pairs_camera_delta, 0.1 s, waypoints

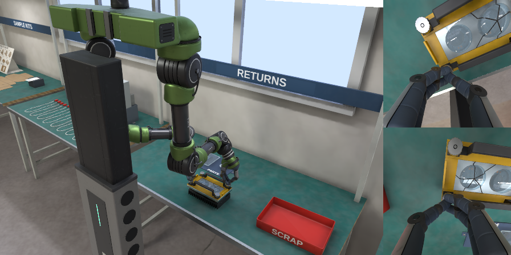R 190 275 1605, -1 89 46, -89 -22 41, 0, tips 0 -2 144, 12 3 146, -12 2 146. L -4 260 1636, 0 89 46, 33 44 -84, 0, tips 0 3 144, 12 -2 146, -12 -3 146. Base. Camera 1862, 0 -89 -45

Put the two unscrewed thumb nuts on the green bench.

R: position x=+0 y=+0 z=+0 rotation rx=-0.3 ry=+23.7 rz=+11.7 thumb thumb_x=+0 thumb_y=+2 thumb_z=-1 index index_x=+0 index_y=-4 index_z=-2 middle middle_x=+0 middle_y=-2 middle_z=-1 | L: position x=+1 y=+0 z=+0 rotation rx=-0.6 ry=+23.5 rz=+11.9 thumb thumb_x=+0 thumb_y=-6 thumb_z=-3 index index_x=+0 index_y=+4 index_z=-2 middle middle_x=+0 middle_y=+5 middle_z=-2 | base forward=+0 left=+0 turn_left=+0.0
